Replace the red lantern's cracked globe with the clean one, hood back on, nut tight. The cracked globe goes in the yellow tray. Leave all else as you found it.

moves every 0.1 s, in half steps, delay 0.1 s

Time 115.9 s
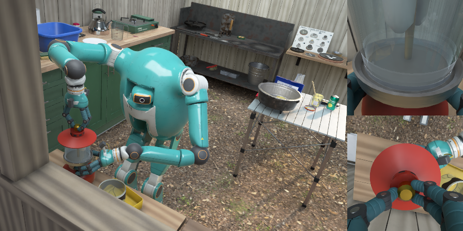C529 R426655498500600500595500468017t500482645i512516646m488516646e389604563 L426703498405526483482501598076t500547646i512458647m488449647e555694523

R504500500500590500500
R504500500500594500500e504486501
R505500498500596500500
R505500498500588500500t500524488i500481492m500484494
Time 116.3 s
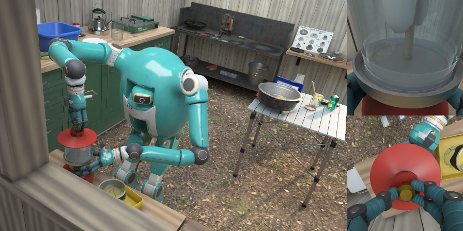C529 R426655498500600500554500416017t500482645i512516646m488516646e389602563 L426703498405526483482501598076t500547646i512458647m488449647e555694523

R505500498500556500500
R503500497500522500500
hold
hold
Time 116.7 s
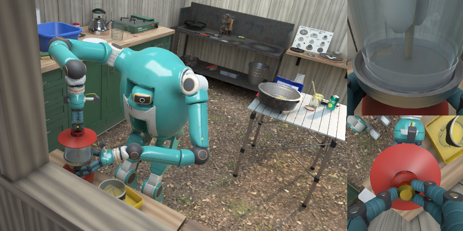C529 R426655498500600500530500405017t500482645i512516646m488516646e389602563 L426703498405526483482501598076t500547646i512458647m488449647e555694523

R503500497500538500500
R503500497499576502500e506484502
R503500497499592502500
R503500497500594500500
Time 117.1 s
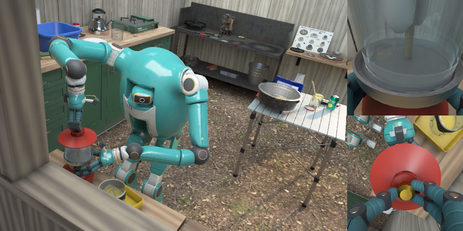C529 R426655498500600500487500401017t500482645i512516646m488516646e390600564 L426703498405526483482501598076t500547646i512458647m488449647e555693523

R503500497500594500500
R501500496500588500500e506486502
R501500496500556500500
R501500496500520500500
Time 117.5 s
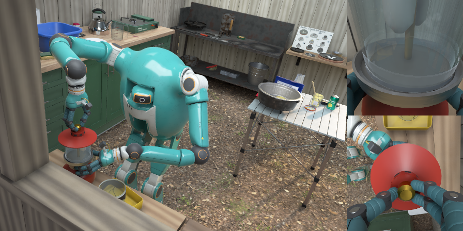C529 R427655498500600501434501425017t500482645i512516646m488516646e390598564 L426703498405526483482501598076t500547646i512458647m488449647e555693523

hold
hold
R501498496500538500500
R501500496499578502500
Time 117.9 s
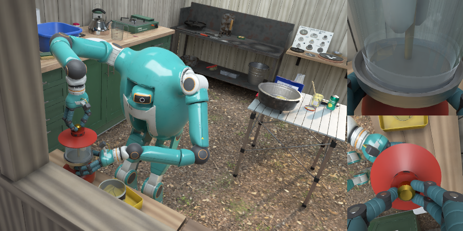C529 R427655499500600501426501433017t500482645i512516646m488516646e391597564 L426703498405526483482501598076t500547646i512458647m488449647e555693523

R501500496499594502500
R500500496500594500500e505484504
R500498496500594500500
R500498496499588502500
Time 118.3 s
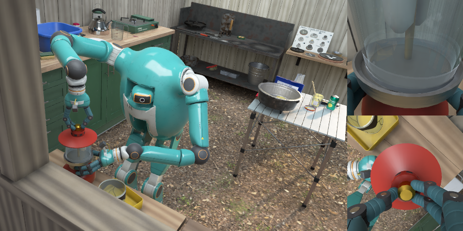C529 R427655498500600501400500496017t500483645i512516646m488517646e392595564 L426703498405526483482501598076t500547646i512458647m488449647e555694523

R500500496499556502500
R500498496498522499500
hold
hold
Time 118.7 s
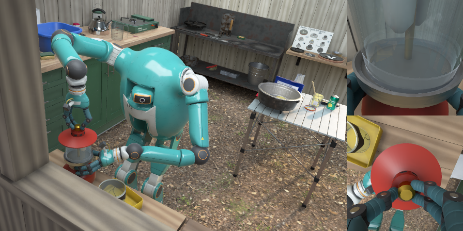C529 R427655498500600500402500521016t500483645i512516646m488517646e392594564 L426703498405526483482501598076t500547646i512458647m488449647e555693523

R499498497500530500500
R499498497500562500500e508484501
R499498497500576500500
R497498497500572500500
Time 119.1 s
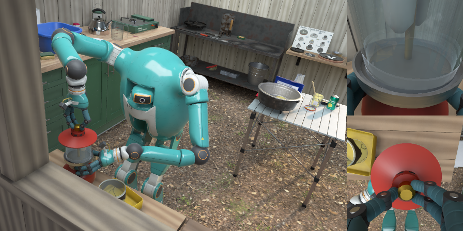C529 R427655498500600500416500554016t500483645i512516646m488517646e393592565 L426703498405526483482501598076t500547645i512458647m488449647e555693523

R497498497500544500500
R498498499500516500500
hold
L498500499502498501500
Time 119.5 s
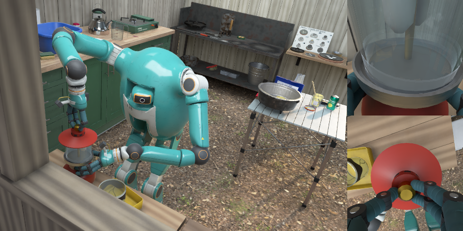C529 R427655498501600500428500569017t500483645i512516646m488517646e393591565 L426703498405526483483501598076t500547645i512458647m488449647e555693522

hold
Rt500518492i500485494m500487495
R498498499500500500500t500506498i500495499m500496499
R498498499500498500500t500499500i500501500m500501500
R498498499500496500500t500498500i500502500m500502500
R498500499500496500500t500497500i500503500m500503500
